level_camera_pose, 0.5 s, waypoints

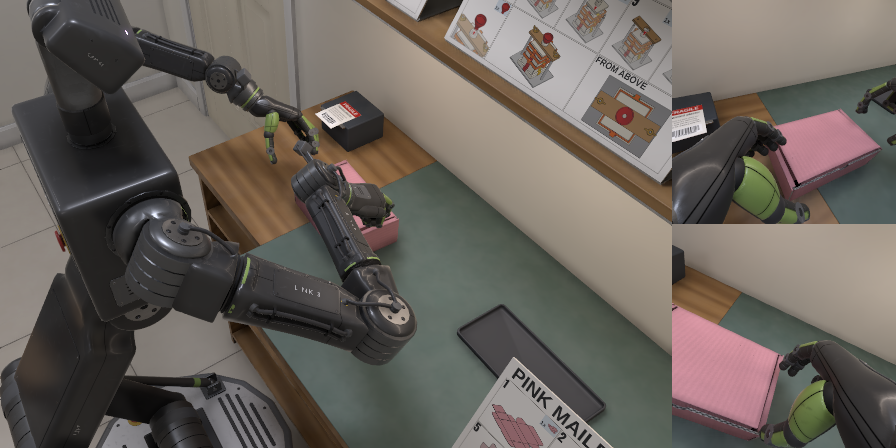R 39 980 962, -3 98 18, 91 -4 41, 70, tips 15 4 125, 24 90 125, 7 90 125, -10 40 66, -22 40 59. L -100 962 1149, 22 75 -62, -92 -5 -38, 78, tips 15 -1 124, 21 -93 125, 4 -94 125, -12 -94 122, -28 -95 107. Base. Camera 1893, -1 72 70, 100 1 0
R510745491497598518591496541070t500500500i500500500m500500500r500500500l500500500 L475740537522575438408495462078t500500500i500500500m500500500r500500500l500500500 B500500500

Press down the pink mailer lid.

R492746505516598509587481546070m500500501 L475740538522575438408496462078r500501501l501500500
